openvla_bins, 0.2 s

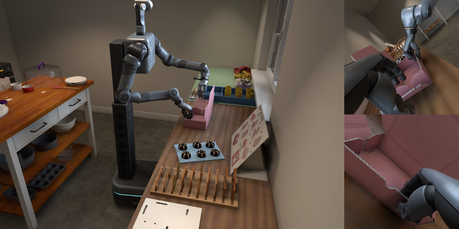R 112 29 1888, 2 91 41, 97 8 -22, 0, tips 17 39 122, 24 52 124, 6 51 123, -14 43 56. L 231 -154 2077, -4 100 3, 22 -2 97, 50, tips 17 -9 124, 26 -75 125, 6 -75 125, -13 -41 67. Base. Camera 891, 2 -90 -44

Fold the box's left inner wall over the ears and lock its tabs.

128 128 128 128 128 128 0 128 128 128 128 128 128 128 128 128 128 128 128 139 131 155 128 128 128 120 127 132 128 128 132 128 128 132 128 128 129 128 128 128 128
